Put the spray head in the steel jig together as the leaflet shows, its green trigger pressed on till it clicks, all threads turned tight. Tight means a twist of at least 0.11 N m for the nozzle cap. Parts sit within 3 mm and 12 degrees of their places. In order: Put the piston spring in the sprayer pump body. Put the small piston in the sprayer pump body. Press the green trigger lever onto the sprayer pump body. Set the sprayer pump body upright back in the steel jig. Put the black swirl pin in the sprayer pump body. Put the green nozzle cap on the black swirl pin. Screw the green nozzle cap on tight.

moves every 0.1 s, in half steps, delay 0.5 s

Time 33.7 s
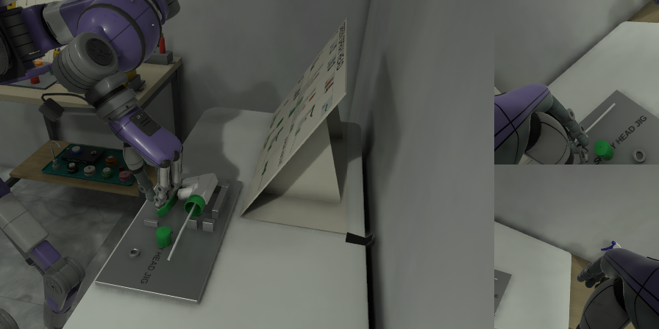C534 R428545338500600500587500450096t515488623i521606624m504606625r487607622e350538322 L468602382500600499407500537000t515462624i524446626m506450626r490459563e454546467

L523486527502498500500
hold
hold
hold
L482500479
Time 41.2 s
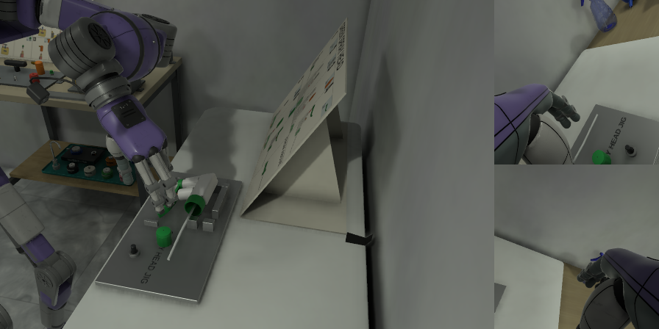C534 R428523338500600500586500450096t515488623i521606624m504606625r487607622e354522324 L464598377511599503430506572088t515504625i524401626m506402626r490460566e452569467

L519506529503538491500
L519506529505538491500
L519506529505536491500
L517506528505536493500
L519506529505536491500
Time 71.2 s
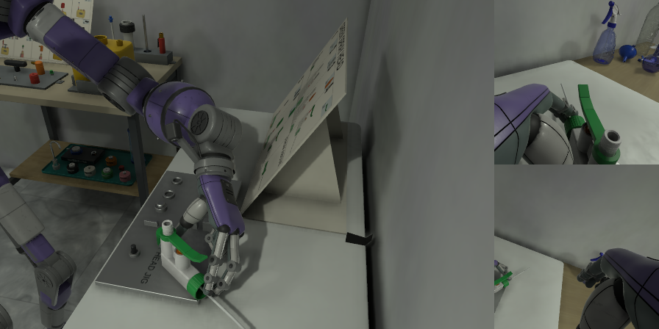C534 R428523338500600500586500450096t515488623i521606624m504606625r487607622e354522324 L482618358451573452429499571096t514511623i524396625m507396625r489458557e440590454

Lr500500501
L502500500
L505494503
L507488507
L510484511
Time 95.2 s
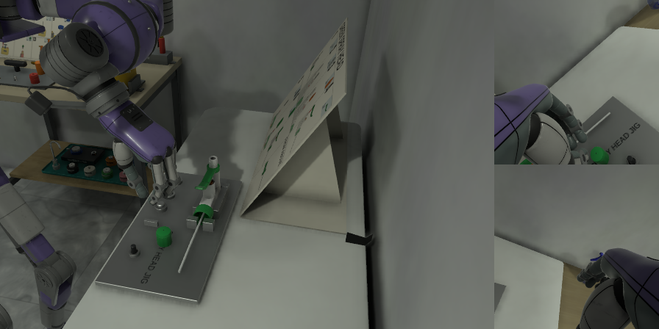C534 R428523338500600500586500450096t515488623i521606624m504606625r487607622e354522324 L464601375500600500407500537007t516463622i523441624m506441624r490460565e453552459

L500516500
L498532500
L498540500
L500536500
L500532500
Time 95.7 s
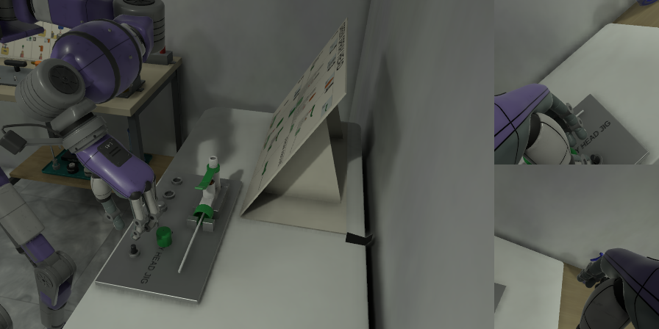C534 R428523338500600500586500450096t515488623i521606624m504606625r487607622e354522324 L458609368500600500407500536018t515470624i524437625m506437625r490460566e451557451

L500524500t500497500i500503500m500502500
L500514500t500495500i500505500m500504500
L500508500i500505500
Lt500496500i500506500m500504500
Lt500496500i500506500m500504500
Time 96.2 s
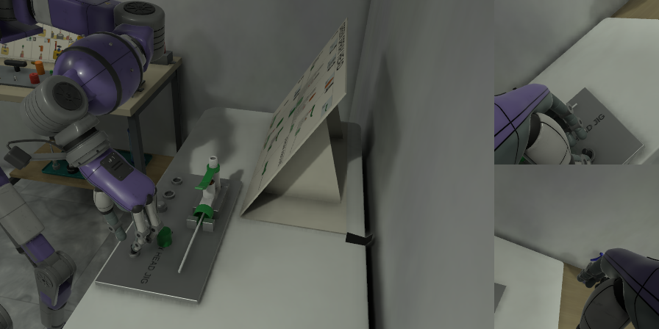C534 R428523338500600500586500450096t515488623i521606624m504606625r487607622e354522324 L458615368500600500407500536018t515470624i524436625m506437625r490460566e450561451

L500500500t500496500i499506500m500504500
Lt500496500i499505499m500504500
Lt500496500m500504500
Lt500499500i500501500m501500500
L500496500t500498499i500501500m500500499r500500499
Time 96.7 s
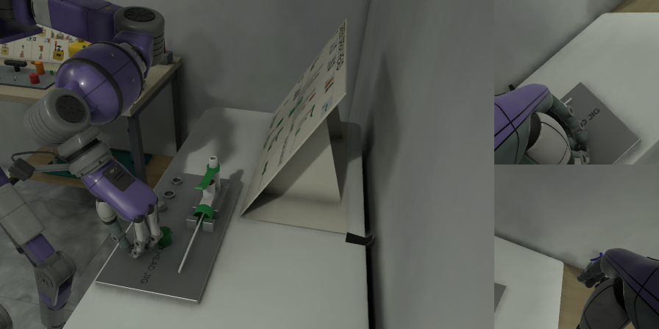C534 R428523338500600500586500450096t515488623i521606624m504606625r487607622e354522324 L458619368500600500407500536009t515465624i524441626m506441625r490460566e450563451

L500474500r500500498e504480499
L503450504t500496499i500503499m500503499r500500497e507468505
L521438527e515464532
L543438554e520466562
L561446575e521470582
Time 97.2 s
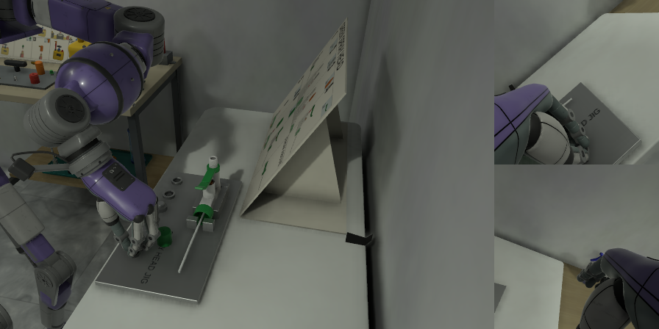C534 R428523338500600500586500450096t515488623i521606624m504606625r487607622e354522324 L458619368500600500407500536000t515462625i524448625m506445626r490460566e450563451

L564452583e518472588
L567456586e513476591
L566454584e507478590
L566454582e500478587
L564462581e496482578
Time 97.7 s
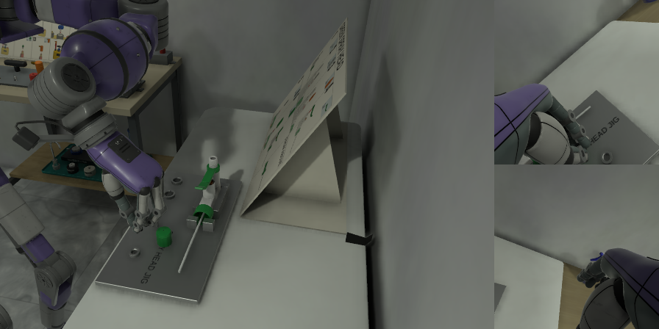C534 R428523337500600500586500450096t515488623i521606624m504606625r487607622e354522324 L462608373500600500407500536000t515461625i524449625m507445625r490460563e452556457

L556464568
L539476550
L521486527
hold
hold
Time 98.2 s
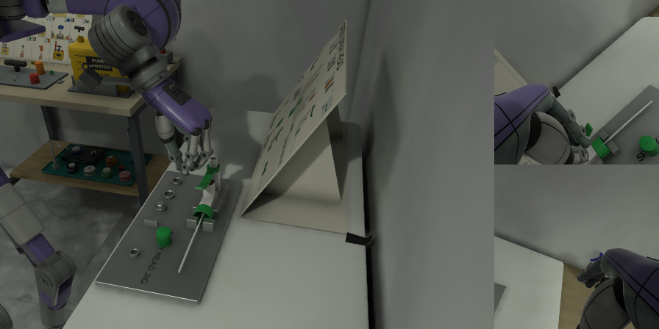C534 R428523338500600500586500450096t515488623i521606624m504606625r487607622e354522324 L479596395500600500407500536000t515461625i524449625m507445625r490460563e455550480

hold
L500510500
L500520498
L500526498
L500526498t501496499i499501500
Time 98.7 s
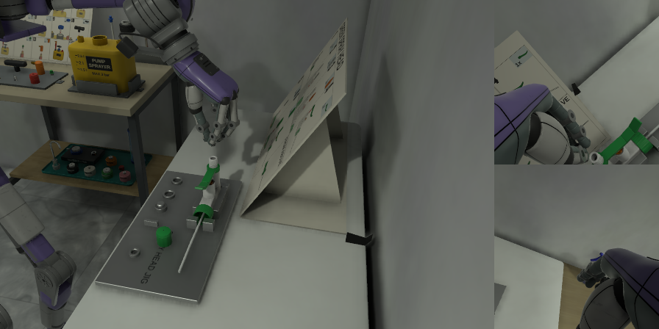C534 R428523338500600500586500450096t515488623i521606624m504606625r487607622e354522324 L487590406500600500407500536000t515461625i524449625m507445625r490460563e454548490

L500520500
L500514500
L500510500
L500508500t500497499
L500506500t500499500i500501500m500501500
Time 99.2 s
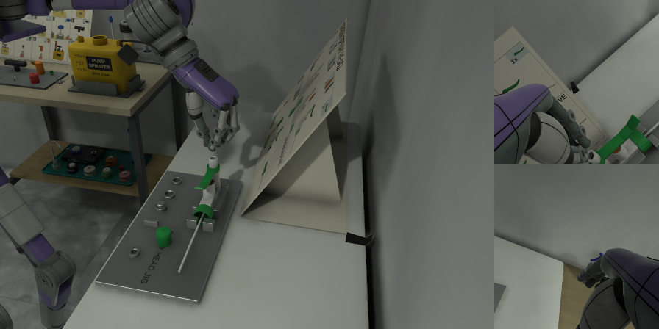C534 R428523338500600500586500450096t515488623i521606624m504606625r487607622e354522324 L487593406500600500407500536000t515461625i524449625m507445625r490460563e454549490

L500506500t500501500i500499500m500499500
L500506500t500501500i500498500m500498500
L500504500t500502500i500497500m500498500
Lt500503500i500497500m500497500
Lt500505500i500493500m500494500r500500501
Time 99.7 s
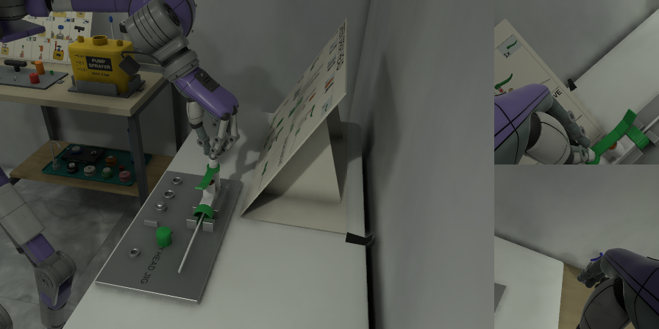C534 R428523338500600500586500450096t515488623i521606624m504606625r487607622e354522324 L487597405500600500407500536000t516461625i524449626m507445625r490460563e454551490

Li500493500m500493500r500500502
Lm500494500
Lm500496500r500500502
Lm500501500
Lm500503500
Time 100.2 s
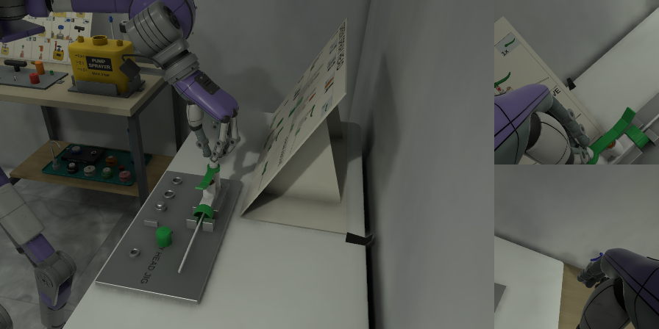C534 R428523338500600500586500450096t515488623i521606624m504606625r487607622e354522324 L487598405500600500407500536004t515463625i524446626m507443625r490460563e454552490

Lm500504500
hold
hold
L497478494500496500500
L492458485500490500500t500502499i500498499m500498500e503476481
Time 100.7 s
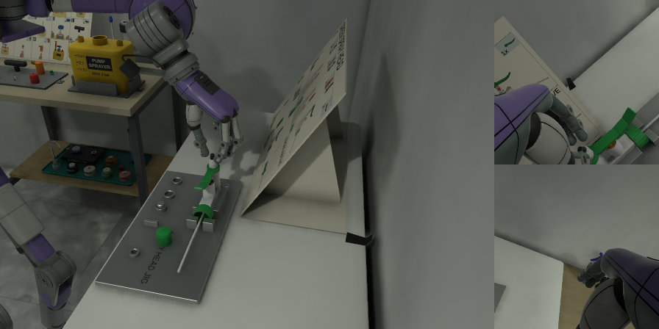C534 R428523338500600500586500450096t515488623i521606624m504606625r487607622e354522324 L487598405500600500407500536015t515467625i524439626m507435625r490460565e454552490

L477460459500478500500t500508499i500493499m500492500e507474444
L461482435500466500500t500511500i500489500m500489500e506484414
L450498417500460500500e502496386
L446500407500460500500e492496374
L445508410502460500500
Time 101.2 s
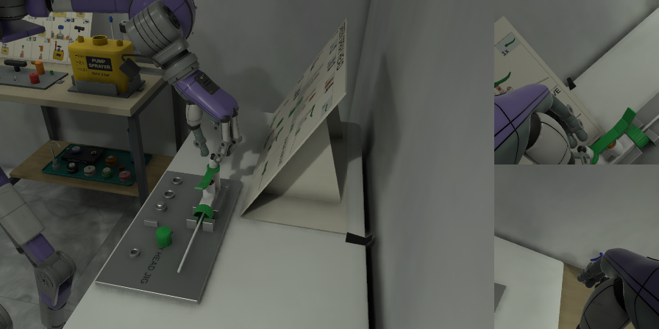C534 R428523338500600500586500450096t515488623i521606624m504606625r487607622e354522324 L487597405500600500406500535013t515467625i524439626m507439625r490460566e454551489

L448512415500460500500
L462540439500460500500
L478566463500460498500
L492578485500466498500
L497566496500474500500e485530472
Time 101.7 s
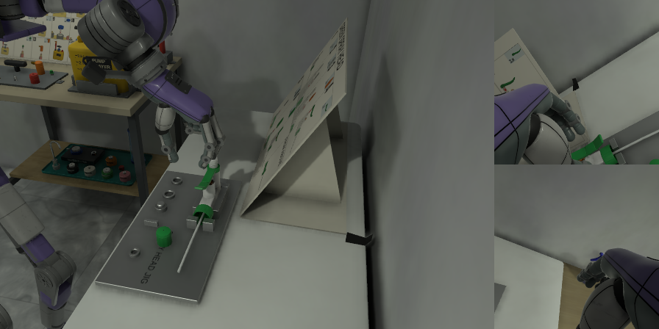C534 R428523338500600500586500450096t515488623i521606624m504606625r487607622e354522324 L478592389499600500400500508035t515478624i524428626m507428625r490460566e454548467

L500540500500486500500
hold
hold
L500500502500500500500
L500504502
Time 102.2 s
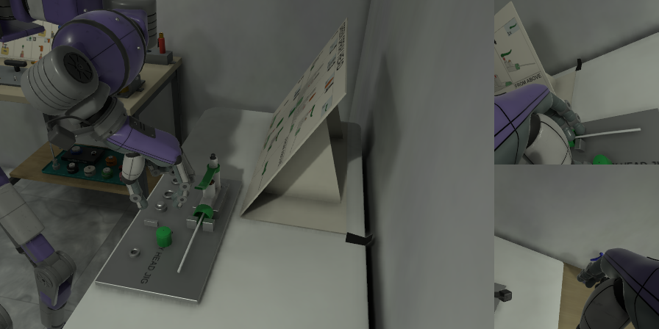C534 R428523338500600500586500450096t515488623i521606624m504606625r487607622e354522324 L469603375500600500404500473035t515478625i524428626m507428625r490460566e448554444

L498516502
L498530500
L498538500
L500538500
L500530500
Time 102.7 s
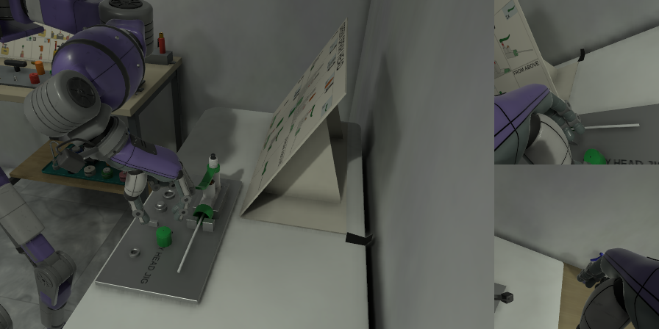C534 R428523338500600500586500450096t515488623i521606624m504606625r487607622e354522324 L469608375500600500406500467035t515478625i524428626m507428625r490460566e447556442

L500522500t500495500i500503500m500503500
L500514500t500493500i500506500m500505500
L500508500
Lt500495500i500506500m500505500
Li500504500m500505500
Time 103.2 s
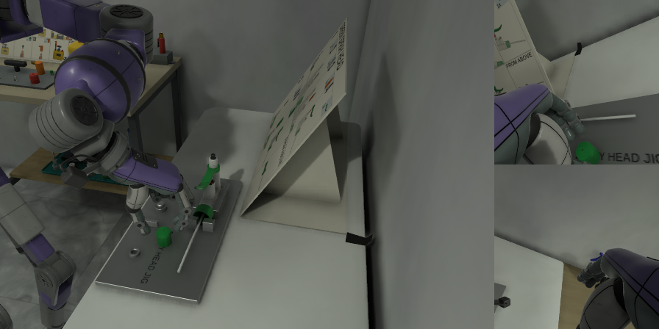C534 R428523338500600500586500450096t515488623i521606624m504606625r487607622e354522324 L469615375500600500406500467035t515478625i524428626m507428625r490460566e446560442

L500500500t500489497i499506498m499505498r500500499
Lt502474490i498513496m499511495r500500497
Lt504465484i497516494m499515493
Lt503472488i498514495m500513494r500500497
L500496500t502481493i498510496m500510496r500500497
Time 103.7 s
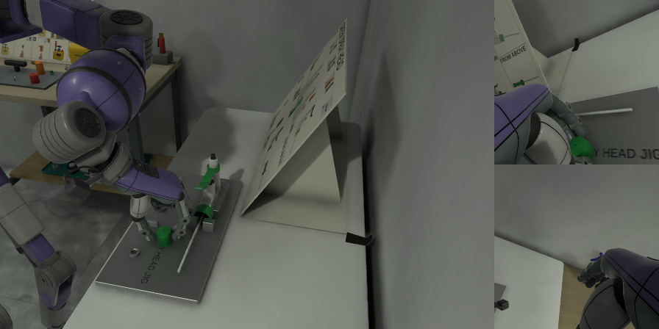C534 R428523338500600500586500450096t515488623i521606624m504606625r487607622e354522324 L469619375500600500406500467023t515472625i524434626m507433625r490460566e446562442

L500476500500498500500t501483494i499510497
L500450500500496500500t501485495i498508498m500509497r500500497
L500424502500492500500t501486495i499507498m500508497e506454497
L505408507500488500500t501487496m500507497r500499497e506428499
L519412529500486500500e513416516
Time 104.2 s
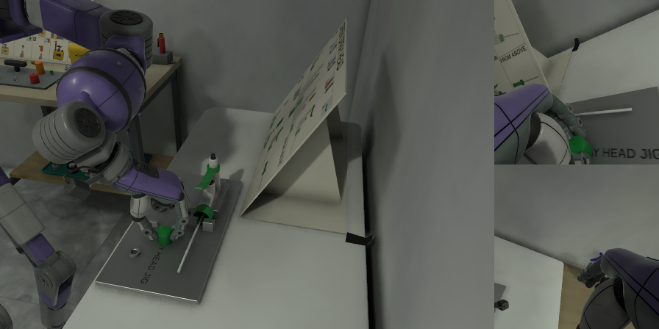C534 R428523338500600500586500450096t515488623i521606624m504606625r487607622e354522324 L469619375500600500406500467016t515467623i524437625m506435625r490460563e446562442

L535424553500484500500r500499498e518420538
L547448575502484502500t502482494i498508497m500509497r500499499e519428558
L554460584500484502500m500508497r500499499e519442568
L555470588500486502500t502484495i498507498r500499499e518464572
L550474583500488500500t502483495i499508498r500499499e515480568
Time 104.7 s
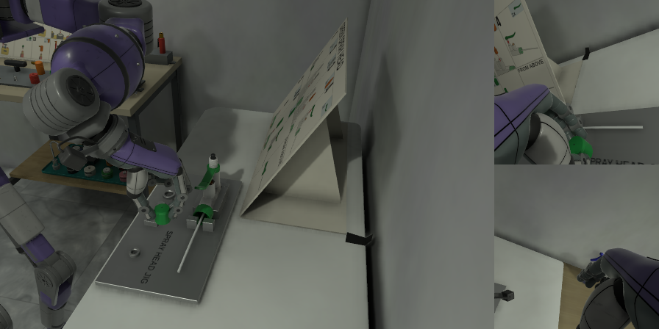C534 R428523338500600500586500450096t515488623i521606624m504606625r487607622e354522324 L469605376500600499407500462017t515468624i524437625m506435625r490459558e447554442

L544474572502488500500t502482494m500509497e510486559
L533484553502490500500e506494539
L519492529t501484495e503498520
Lt501485496i498508498m499508497e501498506
Lt501486496i498507498
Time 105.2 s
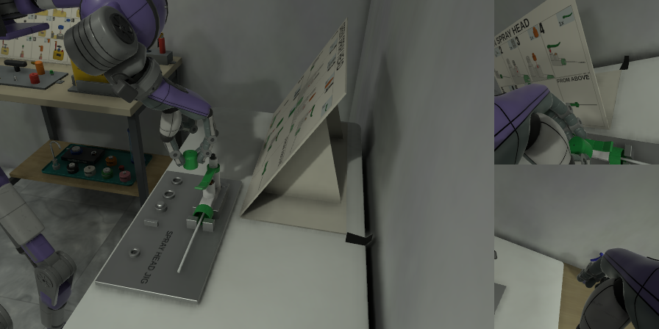C534 R428523338500600500587500450096t515488623i521606624m504606625r487607622e354522324 L481591394500600499413499450017t515469624i524437625m506436625r490458556e452537456

L500502498t501487496m500507497
L500500498t501489497i499505498m500506498
L500512498t500490497m500505498
L498526498
L500532498
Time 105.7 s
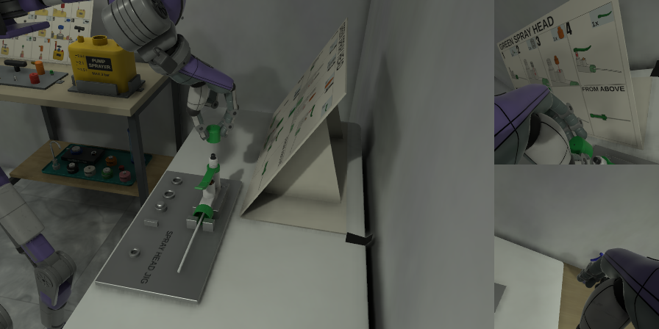C534 R428522338500600500586500450096t515488623i521606624m504606625r487607622e354522324 L488587406500600500417500445017t516468624i524437625m507435625r490457555e453535466

L500530498t501488497m500506498
L500528500t501486496i499506499m500507498
L500524500
L500520500t501487496i499507498m500507497
L500516500t501489496i499506498
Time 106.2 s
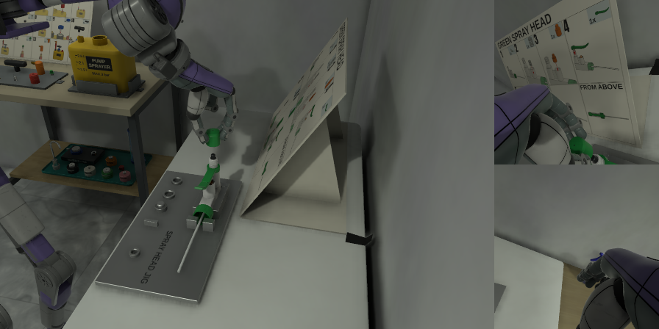C534 R428523338500600500586500450096t515488623i521606624m504606625r487607622e354522324 L488590405500600500417500445017t515469624i524437625m506435625r490457555e453536465

L500510500t501490497i499505498m500506497
L500508500t501490498i499504499m500505499
Lt501487496i499506498m500506498
Lt501484495i499507498m500507497
Lt501486496
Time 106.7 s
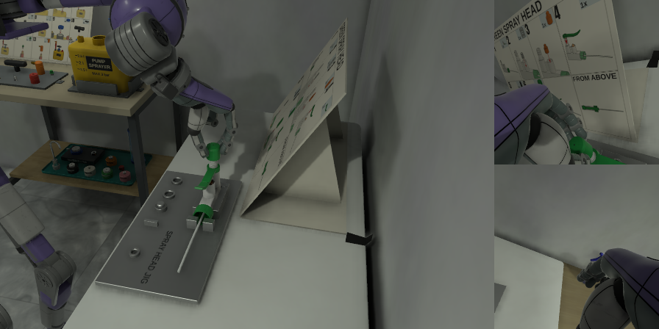C534 R428523338500600500586500450096t515488623i521606624m504606625r487607622e354522324 L487597405500600500417500445017t515468624i524437625m506435625r490457555e454540465

Lt501487496i498506498
L500500500500502500500t501488497m500507498
L500500500500510500500m500506498
L500500500500524500500t501487496
L500500502500560502500t501487496e505492554
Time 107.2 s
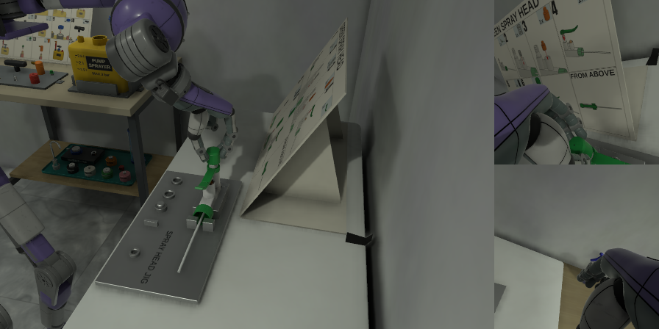C534 R428523338500600500586500450096t515488623i521606624m504606625r487607622e354522324 L488598405500600500417500445017t515468624i524437625m506435625r490457555e454541465

L502502502498594502500t501488497i500505499
L500502502498616500500e499492608
L498502502498618500500t500486495i499507498m500507497
L498502502500616500500t500485495
L500502500500616500500t500486496e488508575
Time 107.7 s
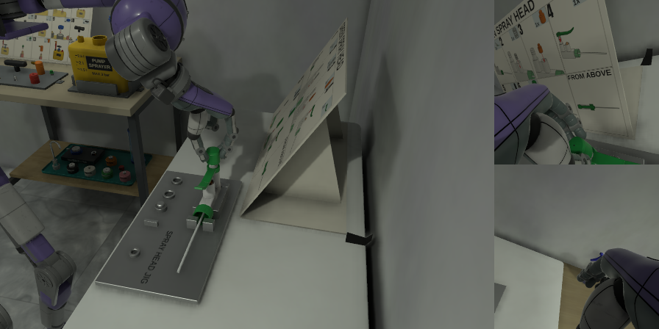C534 R428523338500600500586500450096t515488623i521606624m504606625r487607622e354522324 L487598405500600500413500451017t515469624i523437625m506436625r490457555e454541467

L500502500498606500500t500485495i499507498m499508497
L500500502498592500500t501482494i499508498m499509497
L502500502498586502500e498514512
L504500499498582502500
L502500500500584500500t501483495
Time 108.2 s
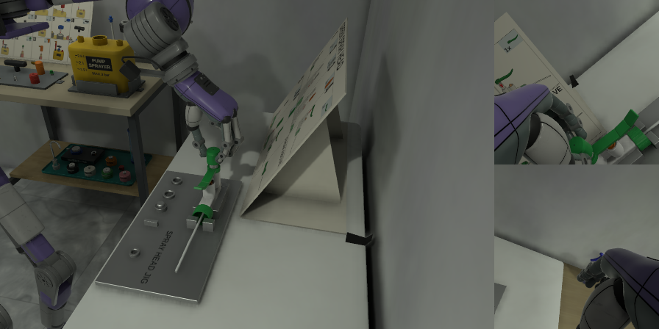C534 R428522338500600500587500450096t515488623i521606624m504606625r487607622e354522324 L487598405500600500405499531017t516469624i524437625m507436625r490457555e453540490

L500500498498572498500t500490497i499504498m500505498e508540474
L500502498498532500500t500498500i500501500m500501500
L500502500500484500500t500501500i500499500m500499500
L500502500502446500500t500501500i500498500m500498500
L500502500500424500500t500501500i500497500m500497500
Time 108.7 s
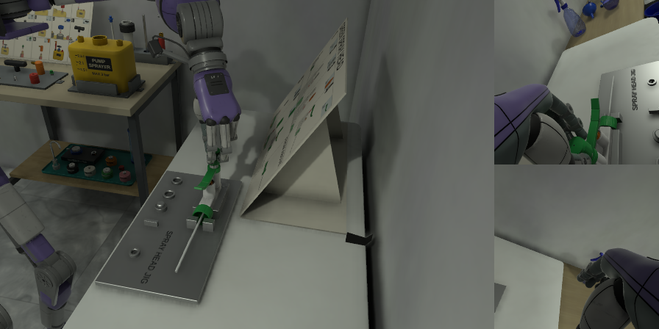C534 R428523338500600500586500450096t515488623i521606624m504606625r487607622e354522324 L487598406499600501468499595016t516468624i524438625m506436625r490457555e452543496

L500500500500414500500t500502500i500497500m500497500
L500498498500412500500t500504499i500495500m500496500r500501503e500498500
L500498498500410498500t500504500m500498500r500501505e505516483
L500502498500400500500t500503500r500501506
L500500498500388500500r500501506
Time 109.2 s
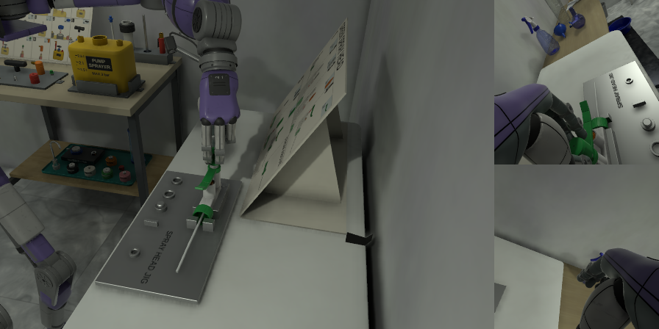C534 R428523338500600500586500450096t515488623i521606624m504606625r487607622e354522324 L488599406500600501481499598020t515471624i524436625m506434625r490457555e453547495

L500498498500384500500t500501500r500501505
L500500500502380498500t500498500i500501500m501501500r500501504e510498397
L500500500502382500500t500495500i500504500m501504500
L500500500502386500500e497502391
L498502500502432500500t500496500i500504500m500504500
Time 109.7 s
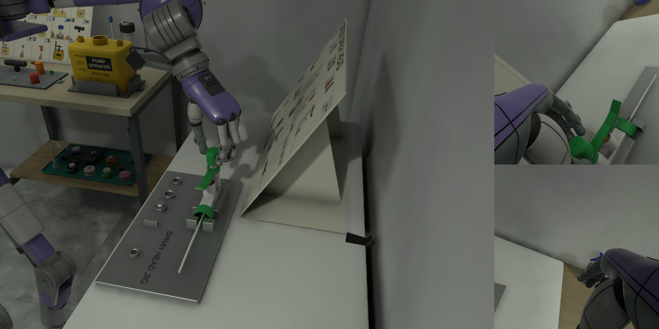C534 R428523338500600500586500450096t515488623i521606624m504606625r487607622e354522324 L488599406499600500416499555029t515475624i524431625m506430625r490458560e453546494

L498500500504488499500t500497499i499501500m499501500
L498502502502550502500t502480494i498509498m499509497r500500498
L500500502500592502500t504465484i497517494m499516493r500500497
L500500502500612502500t505462481i498520492m499519491e500496599
L498500500500618500500t503467484i498519493m500516492r500500497
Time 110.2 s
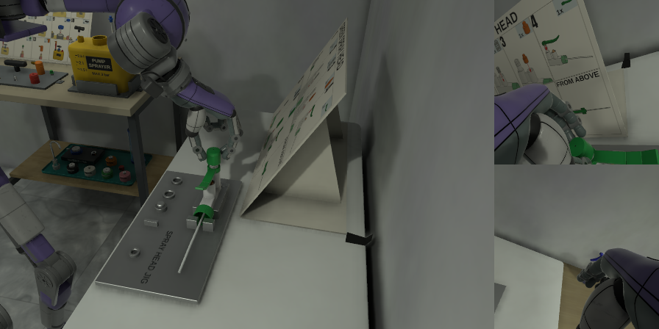C534 R428523338500600500586500450096t515488623i521606624m504606625r487607622e354522324 L488598405500600498409499458023t515472624i524434625m507434625r490460566e455547470

L498500500500618500500t502471487m500516493r500500497e488500591
L498500500498614500500t501475489i497514495m500513494
L500502500498606502500t499481493i498510497m500509496r500500497e488496553
L502502500498598502500t499487496i499508498m500507498
L502500500498594500500t498491498i499505499m500504499r500499497
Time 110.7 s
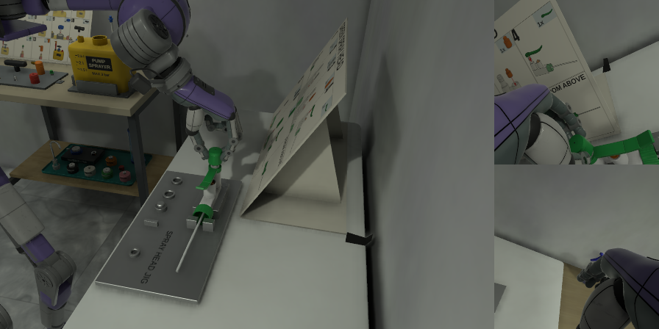C534 R428523338500600500586500450096t515488623i521606624m504606625r487607622e354522324 L488599405500600500400500499015t517466623i523435625m505436624r490459563e455546481

L502500498498590500500t498492498i499504499
L502502498498590500500t499493498i499503499m500503499r500499498
L500500498498570500500t499494498i500503499m501502499r500499499e507532468
L500500498498536500500r500499499
Lt500489497i500505499m500504499
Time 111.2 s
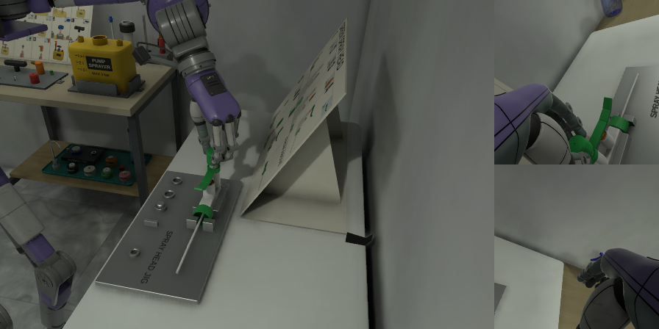C534 R428523338500600500586500450096t515488623i521606624m504606625r487607622e354522324 L488599406500600501443499582016t516468624i524436625m506436624r490459559e452546497

Lt500483495i499507498m500507498
L498502500t501481494i498508498m499508497
L500502500500494500500t500491498i499504499m500504499
L500502500500484500500t500501500i500499500m500499500
L500502500502460500500t500502500
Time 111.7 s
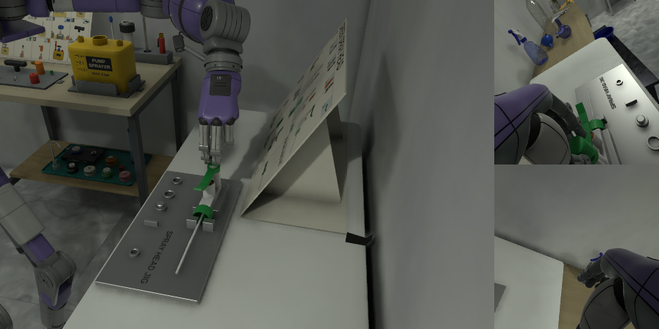C534 R428523338500600500586500450096t515488623i521606624m504606625r487607622e354522324 L488598405500600500502500600018t515469624i524436625m506436625r490458556e453552493

L500502502502434500500t501502500i500498500m500498500
L500500500500416500500t501502500i500497500m500497500
L498500500498406500500t501503500i500496500m500496500
L498500498498404500500t500503500r500500501
L500500498500398500500r500501503
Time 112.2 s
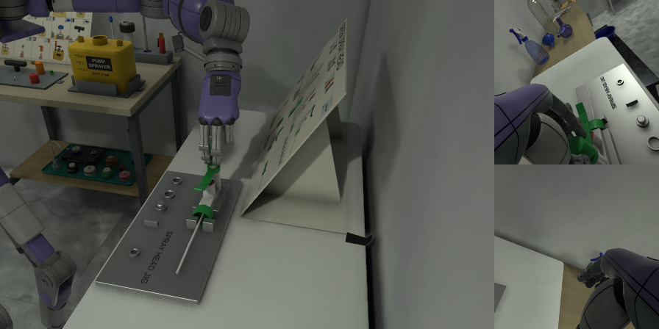C534 R428523338500600500586500450096t515488623i521606624m504606625r487607622e354522324 L488598405500600500497500600018t514469624i524436625m506436625r490457556e453552493

L502500498502388500500t500502500i500499500r500501505
L502498500502382498500r500501505
L502498500500380498500t501499500r500501507e511496405
L500500500500382500500t501495500i500504500m500504500
L500500500502382500500e498498389
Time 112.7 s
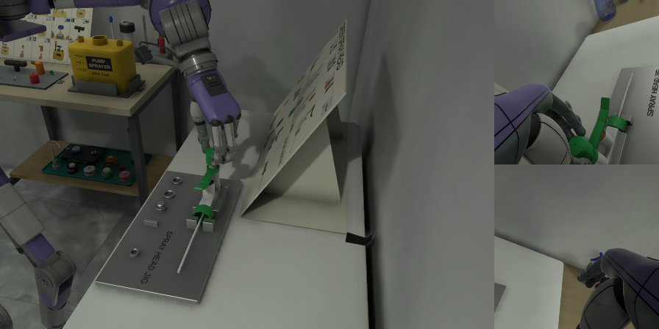C534 R428523338500600500586500450096t515488623i521606624m504606625r487607622e354522324 L487599406499600500433499574027t514474624i524432625m506431625r490457556e452548497

L498502498504418501500t500496500i500504500m500505500e495488418
L498500498504470499500t500495499m500502499
L498500502502532500500t502478492i498510497m500510496r500500498e502486526
L498500502500582502500t505463483i497518494m499517492r500500497
L500500502500608502500t505463481i497520492m499518491
